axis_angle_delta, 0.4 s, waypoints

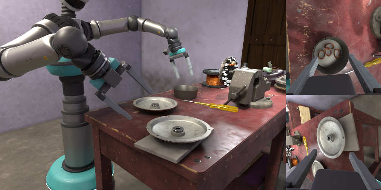R 352 -473 141, 61 36 -70, -61 -35 -71, 80. L 571 98 118, 34 -5 -94, 73 -62 30, 76. Camera 382 -1015 313, -3 96 -27, 100 3 0

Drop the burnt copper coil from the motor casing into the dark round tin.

right position: 0.0 0.0 0.0; rotation: 0.69 0.72 -0.05 0.1
left position: -0.5 0.1 3.0; rotation: 0.47 -0.50 0.73 0.1; gripper: 8.0
